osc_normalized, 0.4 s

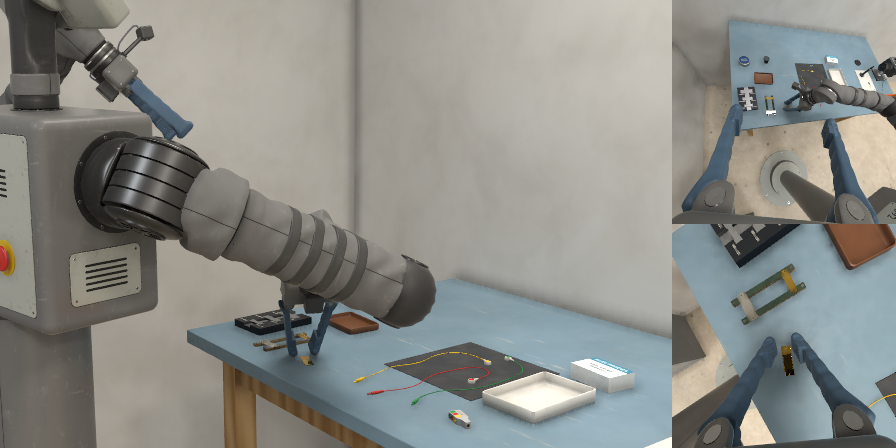R 536 -4 843, 23 35 -91, 84 -54 0, 23. L 394 174 1241, 57 -41 -71, -47 -87 13, 124. Camera -656 -1176 1387, 73 66 -18, 67 -74 0

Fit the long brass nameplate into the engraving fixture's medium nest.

[-0.001, -0.001, -0.009, 0.000, 0.000, 0.000, 0.83, 0.000, 0.000, 0.000, 0.000, 0.000, 0.000, -1.00]
